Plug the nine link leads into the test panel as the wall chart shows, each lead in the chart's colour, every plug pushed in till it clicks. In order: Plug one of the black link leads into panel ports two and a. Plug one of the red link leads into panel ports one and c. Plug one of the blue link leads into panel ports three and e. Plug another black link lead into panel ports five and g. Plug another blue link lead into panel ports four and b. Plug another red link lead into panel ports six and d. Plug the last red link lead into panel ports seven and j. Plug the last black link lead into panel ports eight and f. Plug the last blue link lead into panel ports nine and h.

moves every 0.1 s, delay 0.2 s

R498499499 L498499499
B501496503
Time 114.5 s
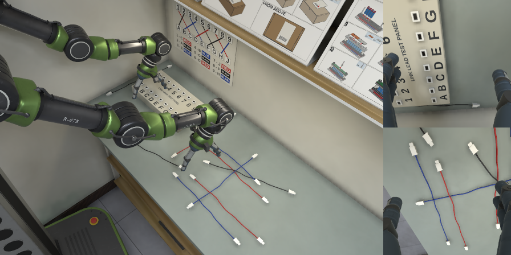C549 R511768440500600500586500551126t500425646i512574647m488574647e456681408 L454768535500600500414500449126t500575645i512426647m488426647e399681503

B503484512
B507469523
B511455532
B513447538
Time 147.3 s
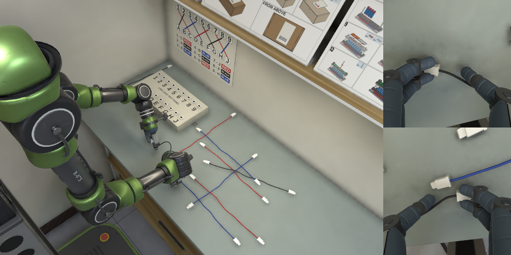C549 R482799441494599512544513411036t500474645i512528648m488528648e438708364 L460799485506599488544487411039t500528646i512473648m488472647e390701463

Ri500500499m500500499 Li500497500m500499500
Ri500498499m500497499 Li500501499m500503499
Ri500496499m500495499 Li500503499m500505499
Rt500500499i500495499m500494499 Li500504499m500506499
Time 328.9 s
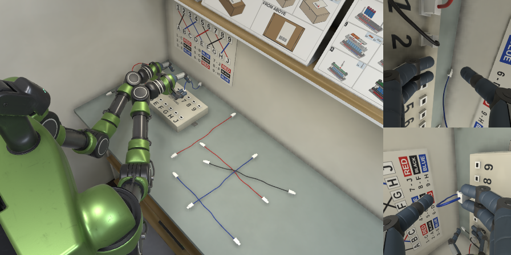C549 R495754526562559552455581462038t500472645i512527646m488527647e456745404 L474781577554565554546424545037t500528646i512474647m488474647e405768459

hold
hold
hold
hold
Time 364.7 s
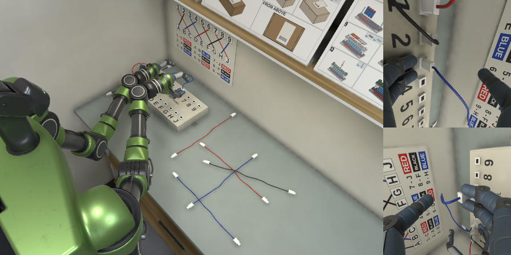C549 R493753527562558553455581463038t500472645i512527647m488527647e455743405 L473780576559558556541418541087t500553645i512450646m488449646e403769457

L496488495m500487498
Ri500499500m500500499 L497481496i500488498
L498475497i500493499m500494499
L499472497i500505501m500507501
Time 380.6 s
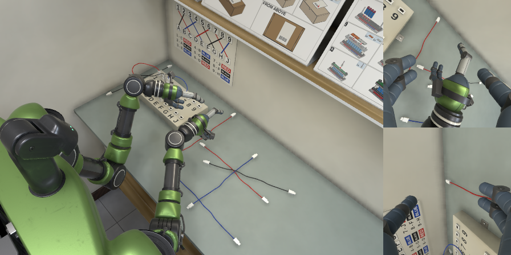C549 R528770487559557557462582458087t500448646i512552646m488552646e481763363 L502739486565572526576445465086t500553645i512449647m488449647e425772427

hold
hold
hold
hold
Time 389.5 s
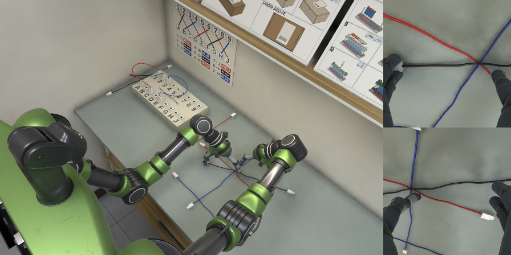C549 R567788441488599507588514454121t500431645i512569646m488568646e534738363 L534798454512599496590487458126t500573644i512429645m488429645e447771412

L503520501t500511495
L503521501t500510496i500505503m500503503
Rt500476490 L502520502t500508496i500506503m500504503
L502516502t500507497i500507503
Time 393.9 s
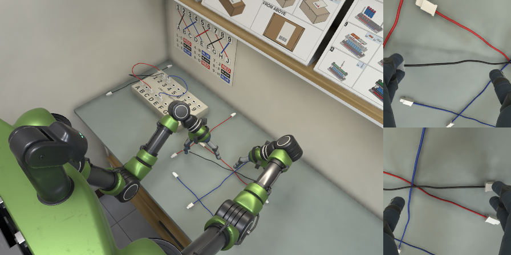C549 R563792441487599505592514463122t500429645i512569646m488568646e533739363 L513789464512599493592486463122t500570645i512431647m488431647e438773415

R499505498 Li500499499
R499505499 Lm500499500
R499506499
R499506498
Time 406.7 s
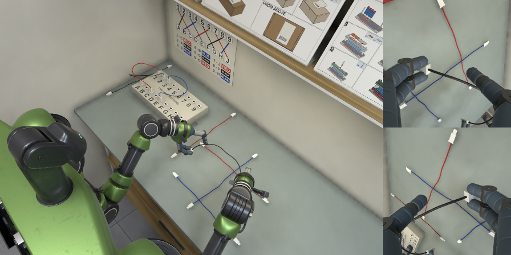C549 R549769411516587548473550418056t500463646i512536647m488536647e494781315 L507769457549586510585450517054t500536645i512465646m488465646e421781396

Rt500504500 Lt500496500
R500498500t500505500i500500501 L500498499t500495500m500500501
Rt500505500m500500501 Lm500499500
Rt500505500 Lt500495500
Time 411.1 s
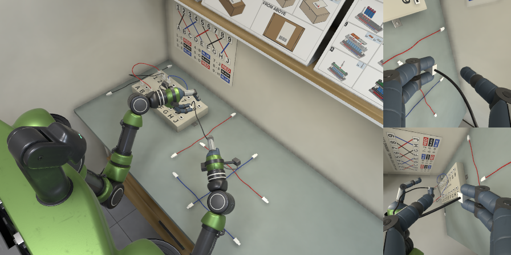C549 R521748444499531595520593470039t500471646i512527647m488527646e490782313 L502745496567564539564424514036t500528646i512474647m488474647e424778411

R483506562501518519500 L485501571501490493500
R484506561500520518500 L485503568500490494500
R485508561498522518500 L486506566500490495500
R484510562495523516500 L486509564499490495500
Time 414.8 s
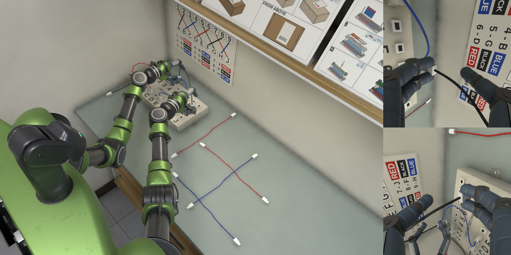C549 R503761511546561565465579450038t500471646i512527647m488527646e478740379 L488766561561559553544420540037t500528646i512474646m488474646e425761442

L497520503499500500500
L497520502
L498516501
Ri500500501 L499512500i500500499m500500499
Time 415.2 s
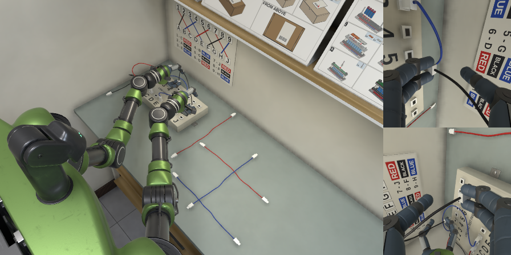C549 R503761511546561565465579450039t500471646i512527646m488527646e478740379 L487773562561559553544420540037t500528646i512474647m488474647e425761442

L500507499
L500504499
hold
hold
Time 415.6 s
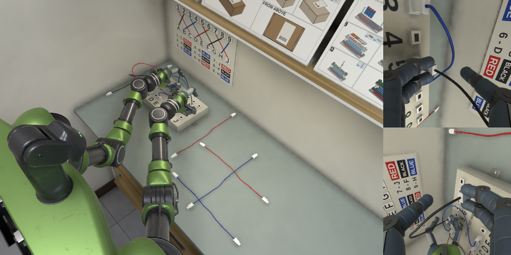C549 R503761511546561565465579450039t500471646i512527646m488527646e478740379 L486778563561560552544420540037t500528646i512474647m488474647e425761442

hold
L499498498
Rm500500501 L498498498
hold
hold
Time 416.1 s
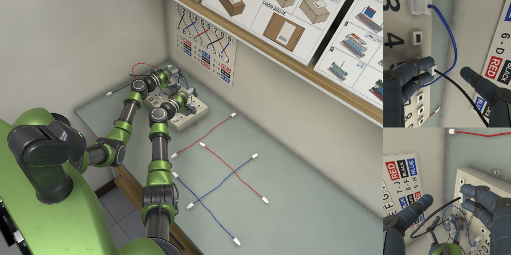C549 R503761511546561565465579450038t500471646i512527647m488527646e478740379 L486779563561560552544420540037t500528646i512474646m488474646e425761442

hold
L500499498
hold
L500500498
Rm500499499 L500500498m500500501
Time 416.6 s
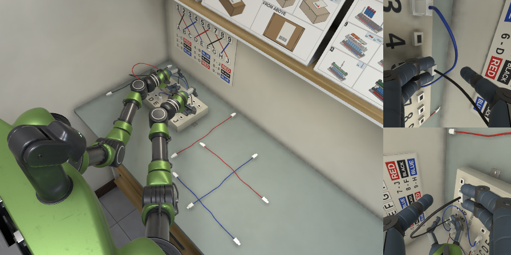C549 R503761511546561565465579450039t500471646i512527647m488527647e478740379 L486779563561560552544420540037t500528646i512474646m488474646e425761442

L500502498
Ri500499500 L500503498
L500504498
L500504498i500499501
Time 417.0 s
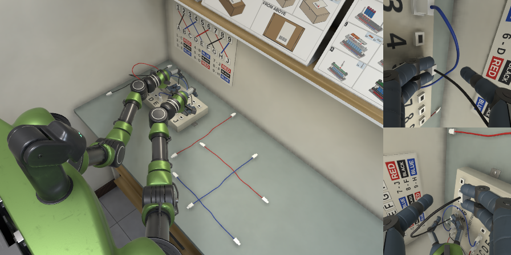C549 R503761511546561565465579450038t500471646i512527647m488527647e478740379 L486780563561560552544420540037t500528646i512474646m488474647e425761442

hold
Lm500499500
Li500497501m500498500
L500501499i500496501m500497500
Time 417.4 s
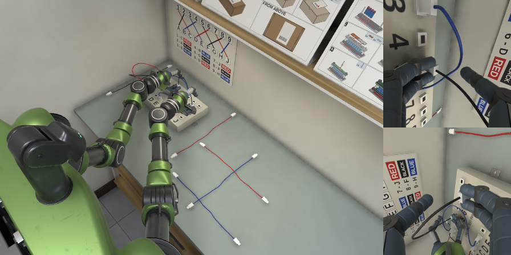C549 R503761511546561565465579450038t500471646i512526647m488526646e478740379 L486781563561560552544420540035t500528646i512476646m488476647e425761442

Ri500501500 Li500495501m500496500
Rm500501500
Li500494501m500495501
Ri500501499
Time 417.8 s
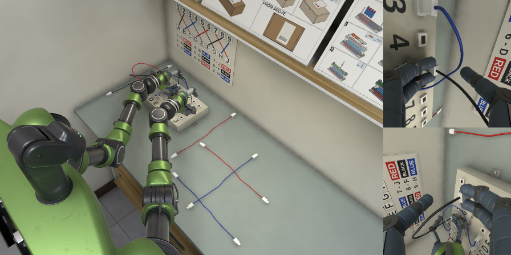C549 R503761511546561565465579450038t500471646i512527647m488527646e478740379 L486781563561560552544420540034t500528646i512476646m488476646e424761442

Li500494501m500495501
hold
Li500494501m500495501
hold
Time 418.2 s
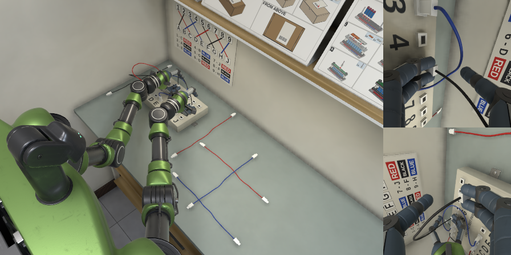C549 R503761511546561565465579450039t500471646i512527646m488527647e478740379 L486781563561560552544420540036t500528646i512475646m488475646e424761442

Lt500485500
Ri500499501m500499500 Lt500476495
Lt500476494
Lt500478492
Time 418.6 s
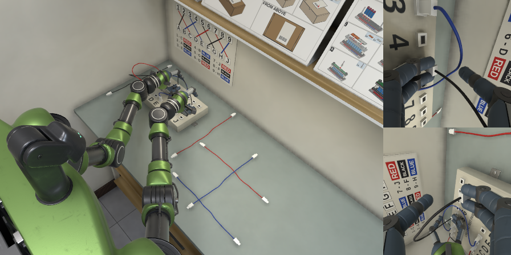C549 R503761511546561565465579450039t500471646i512528646m488527647e478740379 L486781563561560552544420540030t500521646i512475646m488475646e425761442

Lt500487495
hold
hold
Li500496501
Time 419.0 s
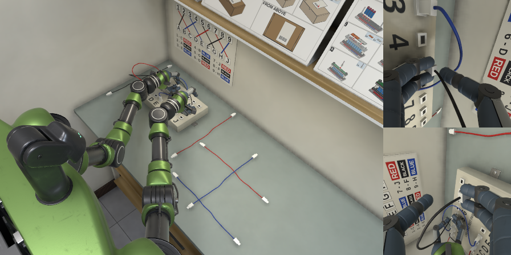C549 R503761511546561565465579450038t500471646i512527647m488527647e478739379 L486780563561560552544420540006t500497639i512474646m488474646e425761442

hold
hold
L501505498
L501508498
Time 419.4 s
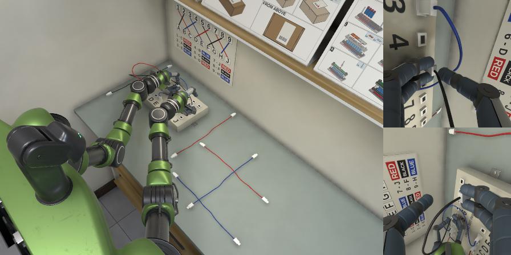C549 R503761511546561565465579450038t500471646i512527647m488527647e478739379 L486780563561560552544420540006t500496638i512474646m488474646e425761442

L501510498
L501512498
L501513498
L501514499
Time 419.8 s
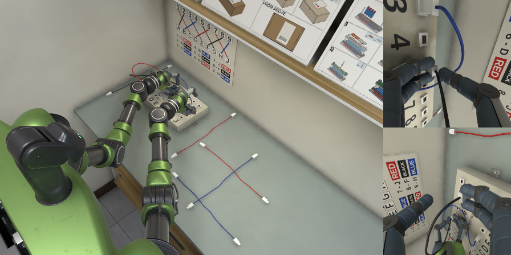C549 R503760511546561565465579450038t500471646i512527647m488527647e478739379 L486781563561560553544420540005t500496638i512475646m488475646e425761442

Ri500501499
hold
hold
Ri500501500
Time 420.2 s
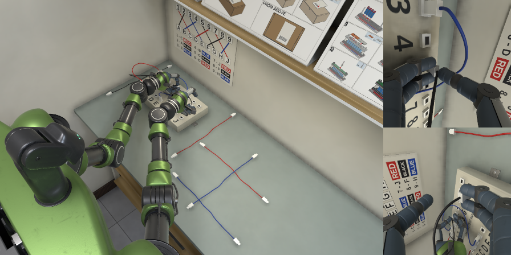C549 R503760511546561565465579450038t500471646i512527646m488527647e478739380 L486782563561559553544420540002t500496638i512477646m488477645e424761443

hold
L501508498
Ri500500501 L501507498t500517506i500502501m500501501
L501502498t500543507i500493501m500492501
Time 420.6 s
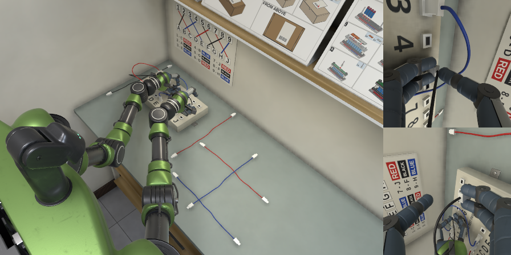C549 R503761511546561565465579450039t500471646i512527646m488527647e478739380 L486783563561560552544420540003t500497638i512477646m488477645e425761443

L501497498t500553505i500481501m500481502
L501493498t500544501i500466501m500465501
L499495496t500524499i500459499m500459499
L497498495t500513499i500460497m500460497
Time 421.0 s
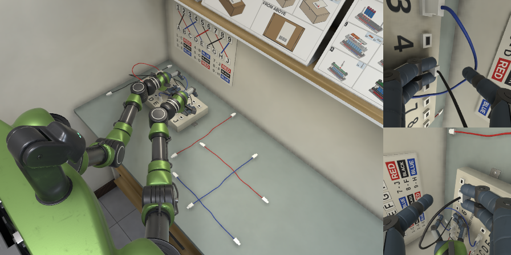C549 R503761511546561565465579450038t500471646i512527647m488527647e478739380 L486782563561560552544420540047t500538646i512474646m488474646e425761442

L497500494t500509499i500466495m500466495
L497501495t500507500i500478497m500473495
Rm500500501 L497502494t500506500i500481497
L497500494500501501500
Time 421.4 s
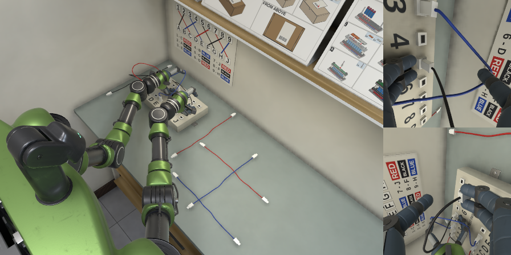C549 R503761511546561565465579450038t500471646i512527647m488527647e478739379 L485780563561559553544420540088t500553645i512449646m488448646e424761442

L497496494t500504500i500484497m500480496
L497488494t500501500i500492499m500490499
Rm500500499 L497481495t500493500i500507501m500506501
L499475496t500484500i500519502m500519502
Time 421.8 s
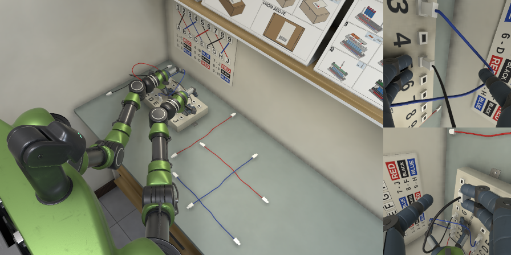C549 R503761511546561565465579450039t500471646i512527647m488527647e478739379 L484778562560560552544420540095t500554645i512442645m488442645e424762441

L500470497t500474498i500528501m500529501
L500477497t500474496i500526499m500527499
Li500519497m500520497
Lt500510501i500497500m500498500
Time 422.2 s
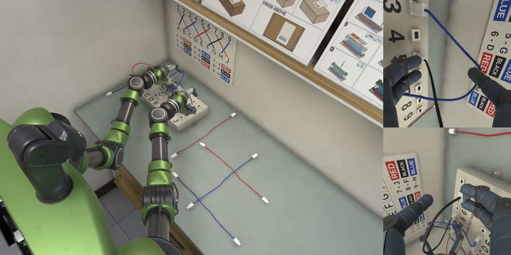C549 R503761511546561565465579450039t500471646i512527647m488527647e478740379 L484772561560560552545420540056t500534645i512461647m488460647e423763440

Ri500499500 Lt500524503i500483501m500483501
Ri500499499 Lt500528503i500477502m500477502
Lm500484500
hold
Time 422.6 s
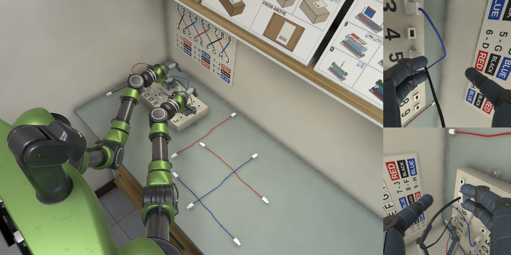C549 R503761511546561565465579450039t500471646i512527647m488527647e478740379 L484770561561560552545420540062t500539645i512461647m488461647e423762441

R501499497 L497497494501500498500
R504500496500502500500 L489493486501499496500
R508502494501504500500 L481489473501499491500
R512505491501506501500 L476486458500499485500
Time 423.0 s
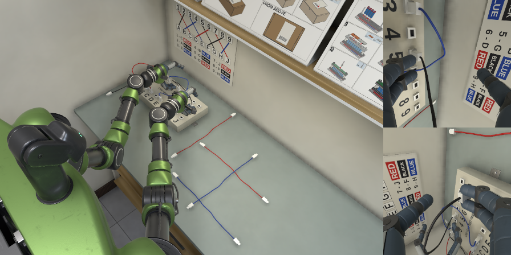C549 R503761511546561565465579450038t500471646i512527646m488527646e478740379 L483770560561559552544420540086t500552646i512449647m488450647e423762440

R514507490501508501500i500500501 L477488445498501480500
R515508489500510501500 L482492436496503477500
R515508490500511500500 L488498432493504476500
R515508490499510500500m500499500 L494502430490506476500
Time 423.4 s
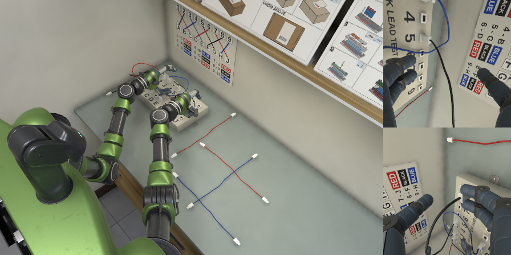C549 R507763509549561562461579453038t500471646i512527646m488527646e478740379 L477766547570549552530414541086t500552646i512449647m488449646e419770429

R514509490499510500500 L498505430489507477500
R514508490499509500500i500501500 L500506429488508479500
R513507490500508499500 L501506434489507482500
R511505490500506499500i500501499 L500505443492506486500
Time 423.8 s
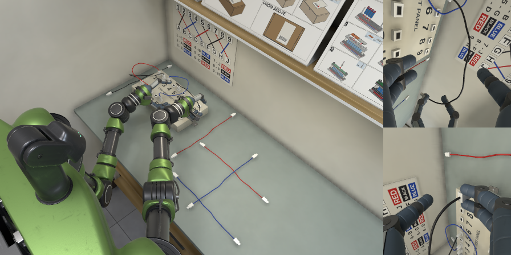C549 R512766506556562555455579458038t500471646i512527647m488527646e478737381 L475766525583534544510413548086t500552646i512449647m488449646e415779410

R508503492500505499500 L500502458495504490500
L500501475
hold
R500500498500500500500
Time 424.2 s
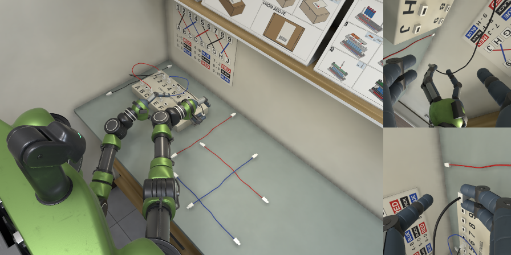C549 R516768504561561551453579461038t500471646i512527646m488527647e479734383 L475768507590524536500417556086t500552646i512449647m488449646e412782394

Rm500500501
Ri500500501m500501500
Rm500501500
Rm500500499 B500502500
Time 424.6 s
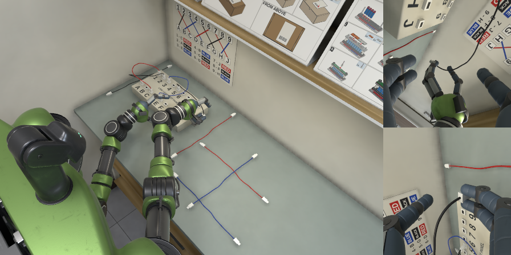C549 R516768504561561551453579461039t500471646i512527646m488527647e479733383 L475768506591523535499417556086t500552646i512449647m488449646e412782391

B499508500
Rm500499500 B497518500
B494530500
B493540500
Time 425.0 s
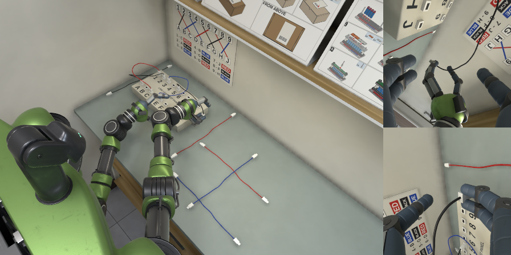C549 R515768505561561551453579461039t500471646i512527647m488527646e478733384 L474768507591523535499417556086t500552646i512449647m488449646e411782392

B492548500
B491553499
B489558499
B489560499
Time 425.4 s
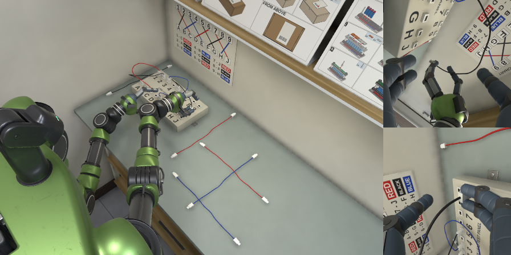C549 R501768516561561551453579461039t500471646i512527647m488527647e466733394 L460768518591523535499417556086t500552646i512449647m488449646e399782402

B489561500
B490559500
B490557500
B491551500
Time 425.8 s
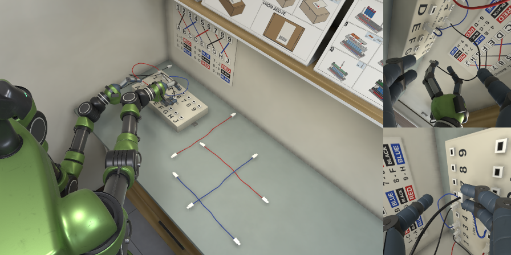C549 R481768532561561551453579461038t500471646i512527647m488527647e446733409 L440768534591523535499417556086t500552646i512449647m488449646e380782418

L501498497500500500500 B492544500
Ri500500499 B494536500
B496527500
B497516500
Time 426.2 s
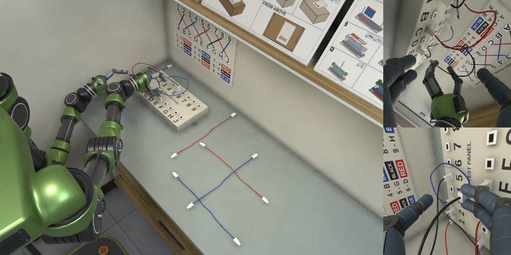C549 R465768545561561551453579461038t500471646i512527647m488527647e429734423 L424768547591523535499417556086t500552646i512449647m488449646e362782431

hold
hold
hold
hold
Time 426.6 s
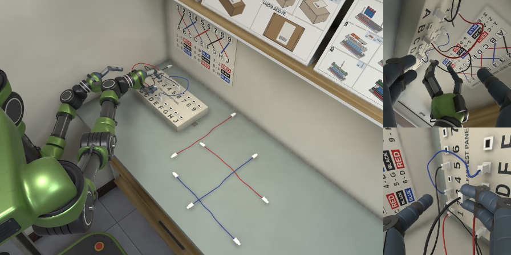C549 R460769549561561550453579461038t500471646i512527646m488527647e423734428 L420768550591523535499417556086t500552646i512449647m488449646e356782436

Ri500500501 L498500501
hold
hold
hold
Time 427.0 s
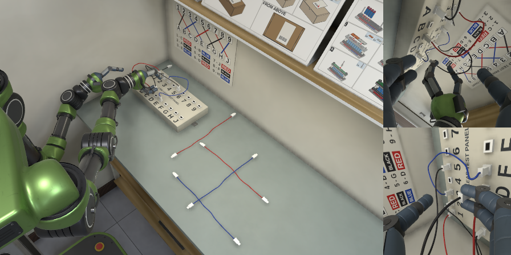C549 R461768548561561551453579461038t500471646i512527646m488527647e423733428 L420768550591523535499417556086t500552646i512449647m488449646e357782436

hold
hold
hold
hold
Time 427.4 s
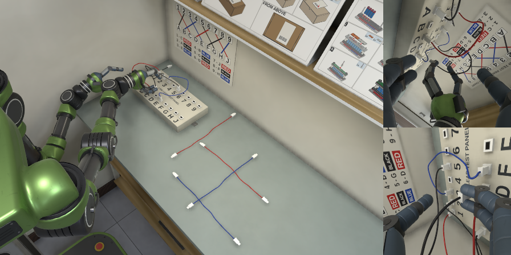C549 R461768548561561551453579461038t500471646i512527647m488527647e423733428 L420768550591523535499417556086t500552646i512449647m488449646e356782436

R505501492
R511504487
R516507481500499500500
R518507480
R518508480
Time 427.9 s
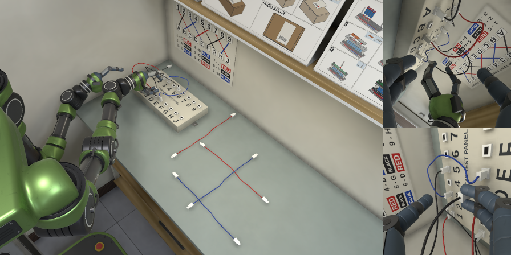C549 R462769546561561551453579461038t500471646i512527647m488527647e424737426 L420768550591523535499417556086t500552646i512449647m488449646e356782436

R518507480
R517508481500499499500
R517508481
R518508481i500500499m500500499
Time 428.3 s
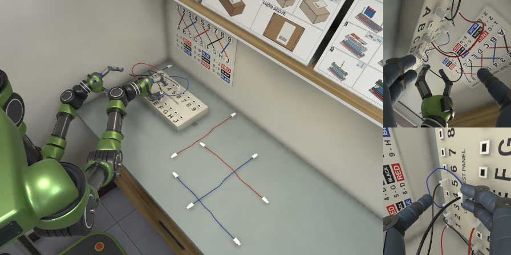C549 R468772540560561551453579460038t500471646i512527647m488527647e427747419 L420768550591523535499417556086t500552646i512449647m488449646e356782436

R518507481501499500500
R518507481
R517508481501499500500m500501500
R512508486
